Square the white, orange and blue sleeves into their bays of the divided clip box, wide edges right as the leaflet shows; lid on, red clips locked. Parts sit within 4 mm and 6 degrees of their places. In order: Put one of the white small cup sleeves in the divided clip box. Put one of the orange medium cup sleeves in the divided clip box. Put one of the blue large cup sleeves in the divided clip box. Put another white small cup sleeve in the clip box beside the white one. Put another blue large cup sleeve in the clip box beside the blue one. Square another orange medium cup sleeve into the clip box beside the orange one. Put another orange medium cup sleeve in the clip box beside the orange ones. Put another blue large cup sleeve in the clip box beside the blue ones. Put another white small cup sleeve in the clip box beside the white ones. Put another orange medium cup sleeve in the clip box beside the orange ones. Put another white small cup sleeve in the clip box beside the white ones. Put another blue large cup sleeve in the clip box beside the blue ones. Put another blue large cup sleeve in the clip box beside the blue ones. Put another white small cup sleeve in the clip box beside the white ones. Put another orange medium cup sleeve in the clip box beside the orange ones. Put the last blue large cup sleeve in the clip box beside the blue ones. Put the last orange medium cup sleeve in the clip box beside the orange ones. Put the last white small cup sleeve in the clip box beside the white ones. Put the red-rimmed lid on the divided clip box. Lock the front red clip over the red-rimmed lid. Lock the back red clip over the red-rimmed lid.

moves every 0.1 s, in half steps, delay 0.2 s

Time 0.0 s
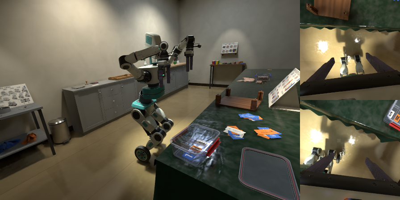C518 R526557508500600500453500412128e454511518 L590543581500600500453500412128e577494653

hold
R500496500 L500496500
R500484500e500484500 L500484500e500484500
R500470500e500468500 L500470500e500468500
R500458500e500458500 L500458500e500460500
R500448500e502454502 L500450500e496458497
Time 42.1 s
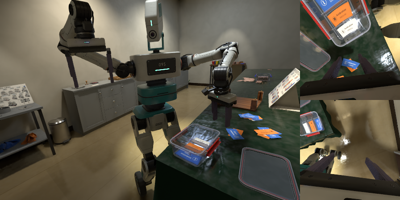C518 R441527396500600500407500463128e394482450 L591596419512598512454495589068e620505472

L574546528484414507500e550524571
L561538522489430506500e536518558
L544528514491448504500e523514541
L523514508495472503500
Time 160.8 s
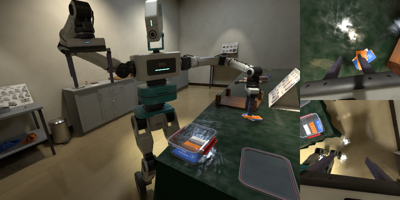C518 R441527396500600500407500463128e394482450 L659606467499600499536501593063e643521537

L535508519
L511502506500498498500
L502500500
hold
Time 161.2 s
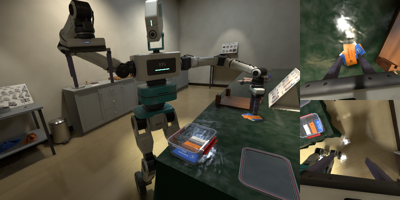C518 R441527396500600500407500463128e394482450 L671609474499600499533501595063e642522541

hold
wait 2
L500532500
L500558502
L500550502
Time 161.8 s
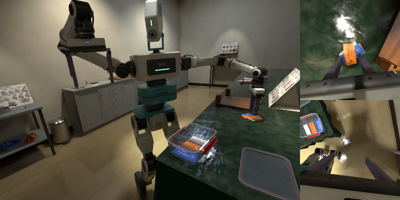C518 R441527396500600500407500463128e394482450 L671611474500600500532500595063e642522540

L500526500
L500510500
hold
hold
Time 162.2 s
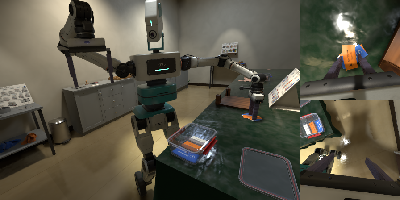C518 R441527396500600500407500463128e394482450 L671618474500600500532500595063e643523538

L500508500500500500493
hold
hold
hold
L500508500500500500495
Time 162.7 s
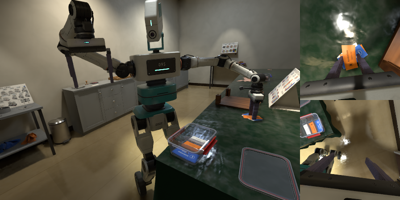C518 R441527396500600500407500463128e394482450 L671618474500600500532500595056e643523538

hold
hold
hold
L500494500500500500490
L495478495500500500490
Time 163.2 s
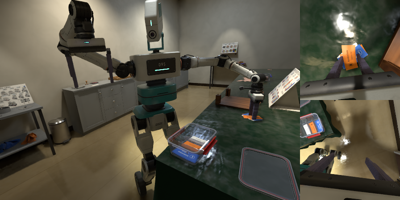C518 R441527396500600500407500463128e394482450 L671618474500600500532500595055e643523538

L466458467500504500500
Re500500500 L433448436500508500500e505484472
L416450409500510500500
L410456393500512500500
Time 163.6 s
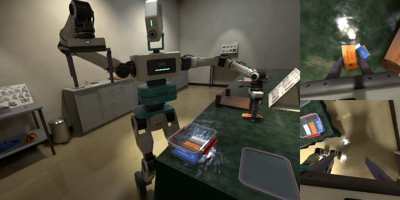C518 R441527396500600500407500463128e394482450 L663610467500600500535500594054e643522536

L406464386502514502500
L404468384500512502500
L402474384500512500500e484482389
L399478387500512500500e473482383
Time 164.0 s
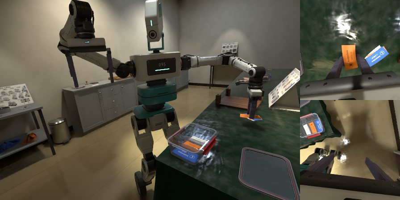C518 R441527396500600500407500463128e394482450 L646603446500600500543500590054e644520522

L395478390498512500500e464486387
L390480394498512502500e454490389
L385484401498514502500e445494394
L379490410498514500500e436500398
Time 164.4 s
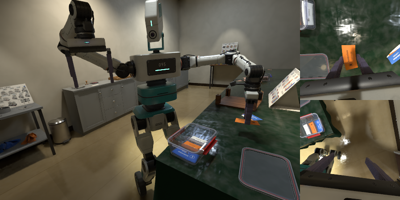C518 R441527396500600500407500463128e394482450 L620597418500600501552499586054e635516490

L370492422498512500500e428500405
L362494435498512500500e423500414
L356496454498512502500e426502429
L352500474498512502500e428498441
